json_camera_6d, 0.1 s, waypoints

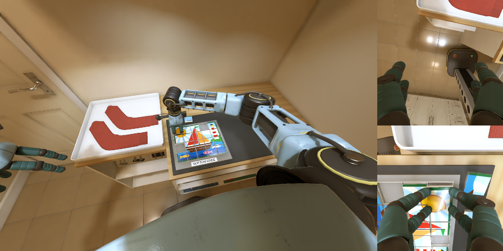R -63 16 686, 0 58 82, -21 -80 57, 29, tips 19 -23 131, 19 22 130, -19 22 130, -19 -23 131. L -421 125 338, 0 58 82, 93 -30 21, 112, tips 19 66 131, 19 -66 131, -19 -66 131, -19 66 131. Base. Camera 631, 0 -58 -82
{"right": {"position": [-0.063, 0.016, 0.686], "rotation": [-0.978, 0.170, -0.121, -0.209, -0.798, 0.566], "gripper": 0.029, "thumb": [0.019, -0.023, 0.131], "index": [0.019, 0.022, 0.130], "middle": [-0.019, 0.022, 0.130], "ring": [-0.019, -0.023, 0.131]}, "left": {"position": [-0.421, 0.125, 0.338], "rotation": [-0.369, -0.758, 0.537, 0.930, -0.300, 0.214], "gripper": 0.112, "thumb": [0.019, 0.066, 0.131], "index": [0.019, -0.066, 0.131], "middle": [-0.019, -0.066, 0.131], "ring": [-0.019, 0.066, 0.131]}, "base": [0.000, 0.000, 0.000]}

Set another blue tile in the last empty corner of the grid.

{"right": {"position": [-0.064, 0.019, 0.692], "rotation": [-0.981, 0.159, -0.112, -0.195, -0.799, 0.568], "gripper": 0.014, "thumb": [0.019, -0.017, 0.129], "index": [0.019, 0.011, 0.127], "middle": [-0.019, 0.012, 0.128], "ring": [-0.019, -0.012, 0.128]}, "left": {"position": [-0.421, 0.124, 0.338], "rotation": [-0.369, -0.759, 0.537, 0.930, -0.300, 0.215], "gripper": 0.112, "thumb": [0.019, 0.066, 0.131], "index": [0.019, -0.066, 0.131], "middle": [-0.019, -0.066, 0.131], "ring": [-0.019, 0.066, 0.131]}, "base": [0.000, 0.000, 0.000]}
